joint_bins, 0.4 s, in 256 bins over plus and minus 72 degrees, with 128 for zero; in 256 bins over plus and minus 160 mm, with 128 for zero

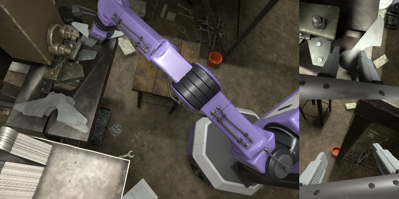R joints 156 28 -48 92 73 -86 50, 450 -521 695, 47 53 -71, 88 -32 35, 94. L joints 120 20 18 45 112 66 34, 728 435 687, 35 35 -87, 70 -71 0, 38. Torso joints 390. Camera 260 554 1339, 21 -24 -95, -56 -82 8

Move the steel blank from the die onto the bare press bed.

128 128 128 128 128 128 128 255 128 129 128 129 128 126 130 1 128
